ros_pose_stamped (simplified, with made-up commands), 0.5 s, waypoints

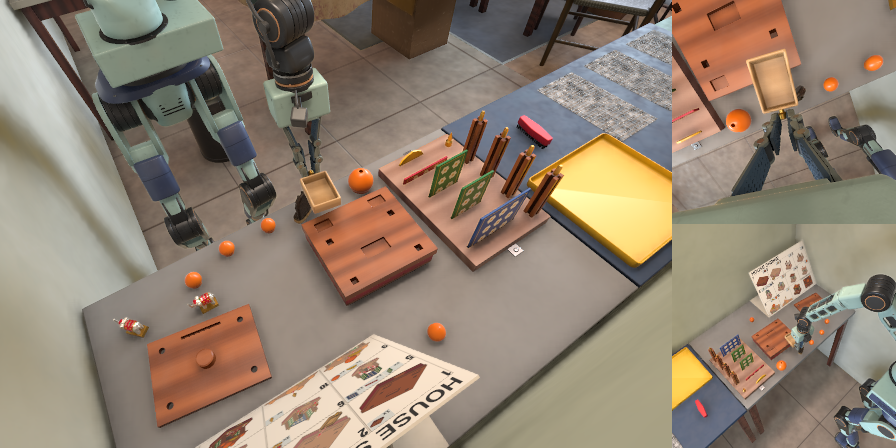R 510 161 94, 9 -2 -100, -17 -99 0, 12. Base. Camera 992 -59 629, -51 29 -81, 54 84 -4
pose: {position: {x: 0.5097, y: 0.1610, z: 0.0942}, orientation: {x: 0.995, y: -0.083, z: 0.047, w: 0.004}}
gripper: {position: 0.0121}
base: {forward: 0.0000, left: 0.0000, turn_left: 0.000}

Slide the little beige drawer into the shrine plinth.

pose: {position: {x: 0.4820, y: 0.2004, z: 0.0345}, orientation: {x: 0.999, y: -0.032, z: 0.044, w: 0.001}}
gripper: {position: 0.0000}
